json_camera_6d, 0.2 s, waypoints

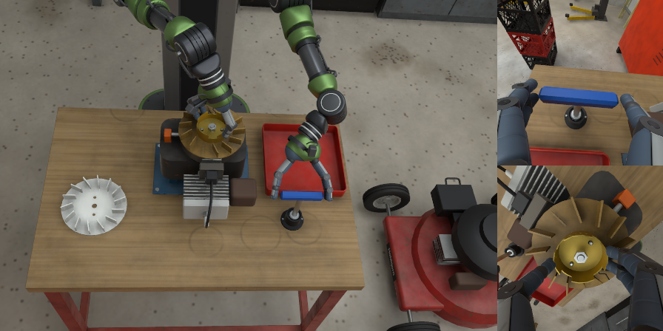R -90 -108 1348, -11 52 85, -74 -61 28, 71, tips 0 -44 145, 12 44 146, -12 44 146. L 134 74 1361, -3 100 5, -99 -3 -11, 123, tips 0 70 145, 12 -70 147, -12 -70 147. Base. Camera 1319, 10 -53 -84
{"right": {"position": [-0.090, -0.108, 1.348], "rotation": [-0.665, 0.594, -0.452, -0.739, -0.611, 0.285], "gripper": 0.071, "thumb": [0.000, -0.044, 0.145], "index": [0.012, 0.044, 0.146], "middle": [-0.012, 0.044, 0.146]}, "left": {"position": [0.134, 0.074, 1.361], "rotation": [0.110, 0.058, -0.992, -0.993, -0.026, -0.112], "gripper": 0.123, "thumb": [0.000, 0.070, 0.145], "index": [0.012, -0.070, 0.147], "middle": [-0.012, -0.070, 0.147]}, "base": [0.000, 0.000, 0.000]}

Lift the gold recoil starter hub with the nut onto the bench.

{"right": {"position": [-0.091, -0.108, 1.349], "rotation": [-0.665, 0.594, -0.452, -0.739, -0.610, 0.285], "gripper": 0.056, "thumb": [0.000, -0.013, 0.138], "index": [0.012, 0.017, 0.142], "middle": [-0.012, 0.018, 0.142]}, "left": {"position": [0.136, 0.066, 1.348], "rotation": [0.110, 0.057, -0.992, -0.993, -0.026, -0.111], "gripper": 0.123, "thumb": [0.000, 0.070, 0.145], "index": [0.012, -0.069, 0.147], "middle": [-0.012, -0.069, 0.147]}, "base": [0.000, 0.000, 0.000]}
